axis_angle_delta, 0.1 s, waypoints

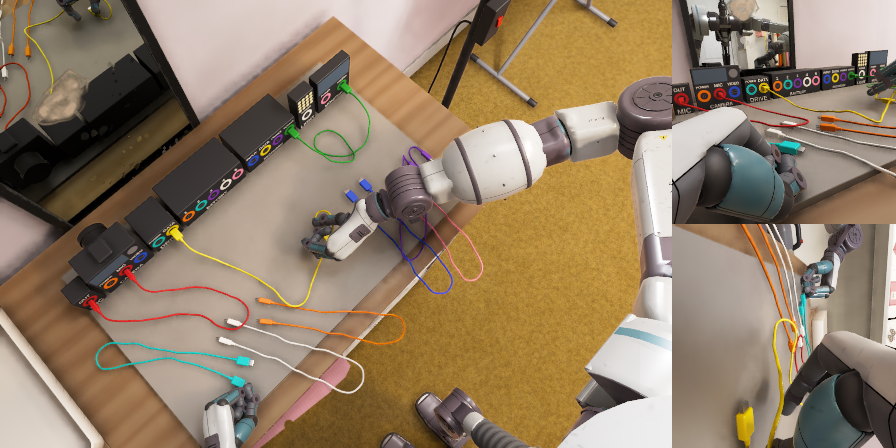R 638 -107 52, 73 26 -63, -31 95 3, 16, tips 21 33 153, 23 83 155, 9 54 93. L 484 238 -6, 14 -56 -82, -94 18 -29, 0, tips 46 -80 126, 30 -56 78, 8 -50 80. Base. Camera 374 84 1095, 22 -22 -95, -70 -71 0

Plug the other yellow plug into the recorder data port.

right position: -0.2 0.0 -0.2; rotation: -0.14 0.18 -0.97 2.8; gripper: 1.6; thumb: 0.0 0.0 0.0; index: 0.0 0.0 0.0; middle: 0.0 0.0 0.0
left position: 0.1 0.0 -1.0; rotation: -0.91 0.42 -0.02 0.7; thumb: -0.3 0.2 0.3; index: 0.0 0.0 -0.1; middle: -0.1 0.1 0.1
base: 0.0 0.0 0.0
